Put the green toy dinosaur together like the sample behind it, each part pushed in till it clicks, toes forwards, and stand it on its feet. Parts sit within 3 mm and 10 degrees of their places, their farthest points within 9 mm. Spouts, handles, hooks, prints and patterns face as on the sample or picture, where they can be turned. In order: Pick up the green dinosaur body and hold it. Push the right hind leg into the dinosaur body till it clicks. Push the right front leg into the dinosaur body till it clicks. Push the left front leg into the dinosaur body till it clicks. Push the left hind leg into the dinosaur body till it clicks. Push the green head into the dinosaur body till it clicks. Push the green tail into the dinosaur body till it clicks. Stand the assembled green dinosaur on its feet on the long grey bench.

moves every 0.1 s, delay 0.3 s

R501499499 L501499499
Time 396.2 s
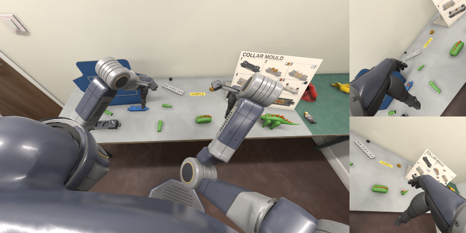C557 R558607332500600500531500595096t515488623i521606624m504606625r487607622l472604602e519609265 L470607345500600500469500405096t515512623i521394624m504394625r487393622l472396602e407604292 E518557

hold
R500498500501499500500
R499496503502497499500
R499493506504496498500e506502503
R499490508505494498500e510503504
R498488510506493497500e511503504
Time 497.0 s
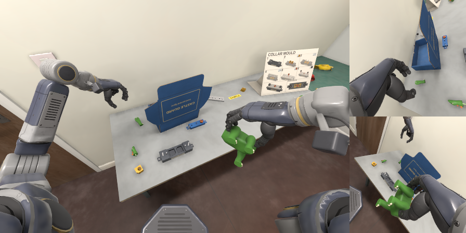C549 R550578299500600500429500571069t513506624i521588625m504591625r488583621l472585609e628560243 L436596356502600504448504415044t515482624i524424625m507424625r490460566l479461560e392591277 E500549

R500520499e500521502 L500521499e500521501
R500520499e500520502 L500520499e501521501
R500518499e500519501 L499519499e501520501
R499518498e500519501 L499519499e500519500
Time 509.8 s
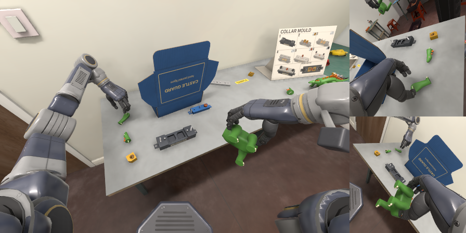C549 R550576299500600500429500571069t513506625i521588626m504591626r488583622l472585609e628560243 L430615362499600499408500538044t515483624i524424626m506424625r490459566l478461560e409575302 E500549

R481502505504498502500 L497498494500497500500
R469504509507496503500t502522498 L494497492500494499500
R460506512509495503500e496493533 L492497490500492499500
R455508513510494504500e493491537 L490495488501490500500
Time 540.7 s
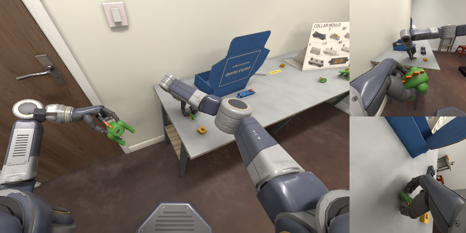C549 R522631370510596474588503547042t515518624i524575625m506575625r490540566l478539560e546573313 L437601323564573475441525423023t514480624i515428625m506454562r490457556l478458551e392607249 E500549

Rm500495500
Rt500504500i500495500m500495500
Rt500504500i500495500m500495500
Rt500504500i500495500m500495500
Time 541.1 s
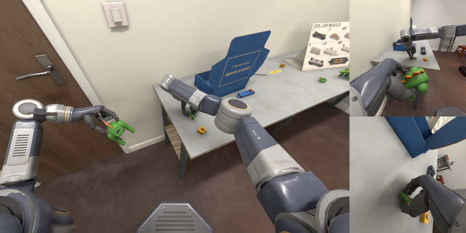C549 R522631370511596474588503547031t515523624i524570625m506569625r490540566l478539560e546573313 L437601323564573475441525423023t514480624i515428625m506454562r490457556l478458551e392607249 E500549

Rt500504500i500495500m500495500
Rt500504500i500494500m500495500
Rt500499500i500494500m500501500
Ri500494500
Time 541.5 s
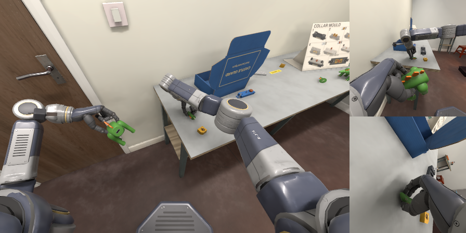C549 R522631370511596474588503547022t515527624i524566626m506563625r490540566l478539560e546573313 L437601323564573475441525423023t514480624i515428625m506454562r490457556l478458551e392607249 E500549

Rt500503499i500498499m500498499
Rt500509498i499497499m500495499r500500498l500500499 Lt507459483
Rt501514497i499496498m500493498r500500497l501500497
Rt501514497i499495498m500493498
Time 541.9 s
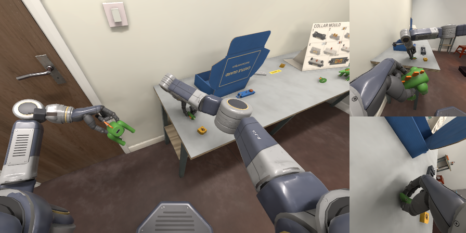C549 R522631370511596474588503547021t515526625i524561626m506563626r490540566l478539560e546573313 L437601323564573475441525423023t514480624i515428625m506454562r490457556l478458551e392607249 E500549

Rr500500497l501501497
Rr500500497l501501497
R502497499r500500497 Lt503459484
R501492499m499493497r500500497l500500498
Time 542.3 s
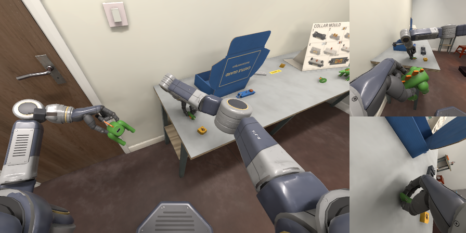C549 R522631370510596473588504547017t515529624i524561625m506561626r490540564l479539557e546573313 L437601323564573475441525423023t517480624i514428625m506454562r490457556l478458551e392607249 E500549

R501482499r500500497l500500498e500487503
R501474499e501484503
R501474498r500501497l500501498
R501479498
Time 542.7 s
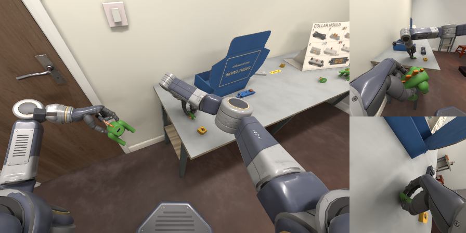C549 R522629370510596473588504547017t515529624i524561625m506561626r490540560l479540554e546573313 L437601323564573475441525423023t518480624i514428625m506454562r490457556l478458551e392607249 E500549

R501488499 Lt501459484
R501496499r499501499l500501499
hold
hold
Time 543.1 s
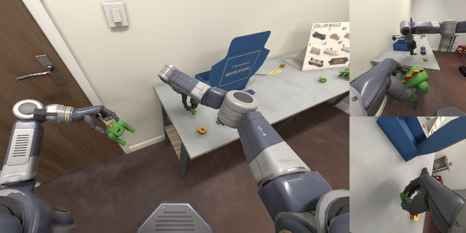C549 R522619370510596474588504547017t515529624i524561625m506561626r491541557l479541552e548567314 L437601323564573475441525423023t518480624i514428625m506454562r490457556l478458551e392607249 E500549

Rt502512497r500502499
R501499499 L502499499
R503495497501499503500 L509498500503501501500
R504489495503498506500 L519498500506501502500
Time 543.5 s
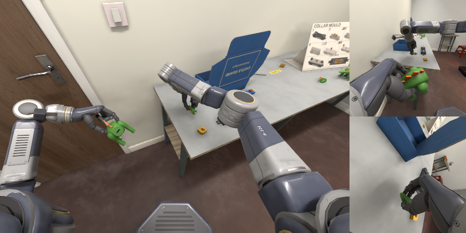C549 R522619370510596473588504547017t515529624i524561625m506561626r490542557l478541551e548567314 L437601323564573475441525423023t515479624i514428625m506454562r490457556l478458551e392607249 E500549

R508483493505496510500 L532497501510502503500
R510478491506495514500 L542496503513503504500
R510475490507495516500 L547496503515503505500e508508508
R510474490507494516500e543499491 L549497503516503505500e508507509
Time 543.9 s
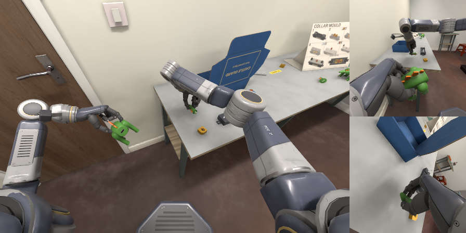C549 R522616369505597477586508550017t516529625i524561625m506561625r490543556l478542551e553567315 L443601324562575479440529426023t515480624i514428625m506454562r490457556l478458551e393609250 E500549

R510474490506493516500t500512497e541500489 L549496503517503504500e510506512
R510474490506494517500e537504487 L549496503517503504500e510505515
R510475490505494517500e533507485 L549497503517503505500e510504518
R510476490504494517500e529508485 L549497504516503505500e511502520
